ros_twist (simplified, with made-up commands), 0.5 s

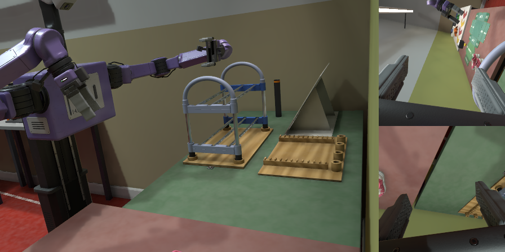R 422 -272 370, 32 22 -92, -56 83 0, 94. L 490 369 454, -2 -100 3, -2 -3 -100, 94. Base. Camera 1082 -940 543, -46 85 -27, 89 44 -12

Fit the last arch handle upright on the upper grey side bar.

right_twist: {linear: {x: 0.000, y: 0.000, z: 0.000}, angular: {x: 0.00, y: 0.00, z: 0.00}}
right_gripper: {position: 0.094}
left_twist: {linear: {x: -0.027, y: 0.018, z: 0.067}, angular: {x: 0.00, y: -0.03, z: 0.02}}
left_gripper: {position: 0.094}
cmd_vel: {linear: {x: 0.000, y: 0.000}, angular: {z: 0.000}}
